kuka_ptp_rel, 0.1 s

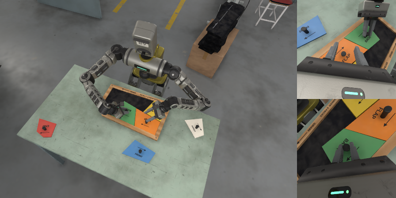R joints 77 23 -76 84 -59 91 -80, 378 2 42, -55 43 -72, 62 79 0, 21. L joints 35 64 -18 133 -92 70 -1, 394 165 117, 42 -61 -67, -83 -56 0, 50. Torso joints 286. Base. Camera 966 324 1293, -51 -15 -85, -38 92 7

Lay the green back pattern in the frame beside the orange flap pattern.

R: PTP_REL {A1 -0.06, A2 -0.14, A3 -0.06, A4 -0.22, A5 -0.06, A6 -0.02, A7 -0.12}
R: GRIP(0.0)
L: PTP_REL {A1 0.01, A2 -0.03, A3 -0.03, A4 -0.05, A5 -0.01, A6 0.01, A7 -0.03}
